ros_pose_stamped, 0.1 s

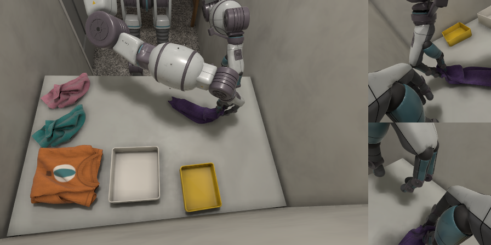R 643 285 75, 1 -17 -99, -3 99 -17, 0, tips 20 45 153, 31 64 155, 6 62 155. L 510 320 113, 0 0 -100, -98 -21 0, 42, tips 21 -27 153, 30 -89 155, 6 -89 155. Base. Camera 1018 -44 822, -40 18 -90, 15 98 13
right_pose: {position: {x: 0.6434, y: 0.2846, z: 0.0749}, orientation: {x: -0.017, y: 0.996, z: -0.084, w: 0.003}}
right_gripper: {position: 0.0000}
right_thumb: {thumb_x: 0.0203, thumb_y: 0.0450, thumb_z: 0.1534}
right_index: {index_x: 0.0309, index_y: 0.0640, index_z: 0.1546}
right_middle: {middle_x: 0.0057, middle_y: 0.0621, middle_z: 0.1554}
left_pose: {position: {x: 0.5100, y: 0.3202, z: 0.1134}, orientation: {x: 0.777, y: -0.630, z: -0.001, w: 0.000}}
left_gripper: {position: 0.0416}
left_thumb: {thumb_x: 0.0212, thumb_y: -0.0271, thumb_z: 0.1533}
left_index: {index_x: 0.0298, index_y: -0.0890, index_z: 0.1549}
left_middle: {middle_x: 0.0058, middle_y: -0.0891, middle_z: 0.1548}
base: {forward: 0.0000, left: 0.0000, turn_left: 0.000}

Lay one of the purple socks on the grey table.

right_pose: {position: {x: 0.6431, y: 0.2904, z: 0.0659}, orientation: {x: -0.017, y: 0.996, z: -0.088, w: 0.003}}
right_thumb: {thumb_x: 0.0243, thumb_y: 0.0736, thumb_z: 0.1421}
right_index: {index_x: 0.0289, index_y: 0.0468, index_z: 0.1470}
right_middle: {middle_x: 0.0068, middle_y: 0.0514, middle_z: 0.1496}
left_pose: {position: {x: 0.5100, y: 0.3200, z: 0.1133}, orientation: {x: 0.777, y: -0.630, z: -0.001, w: 0.000}}
left_thumb: {thumb_x: 0.0212, thumb_y: -0.0272, thumb_z: 0.1532}
base: {forward: 0.0002, left: 0.0000, turn_left: 0.000}
